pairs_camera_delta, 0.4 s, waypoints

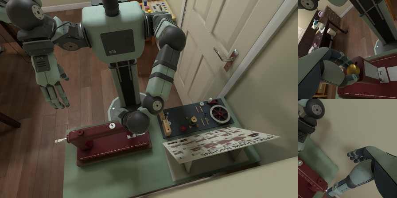R -248 -25 453, 0 53 85, 24 82 -52, 81, tips 13 -10 103, 18 89 104, 3 90 105, -11 90 102. L -94 97 649, -1 52 86, 72 60 -36, 21, tips 13 -22 105, 20 -55 106, 5 -55 105, -8 -36 47. Base. Camera 849, 0 -53 -85

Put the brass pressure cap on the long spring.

R: position x=+0 y=+1 z=+0 rotation rx=+0.1 ry=+0.0 rz=+0.0 | L: position x=+0 y=-1 z=-4 rotation rx=+0.1 ry=+0.0 rz=-0.1 grip=-14 thumb thumb_x=+0 thumb_y=-13 thumb_z=-3 index index_x=-1 index_y=+7 index_z=-2 middle middle_x=+0 middle_y=+5 middle_z=-2 ring ring_x=+0 ring_y=+0 ring_z=+0 | base forward=+0 left=+0 turn_left=+0.0
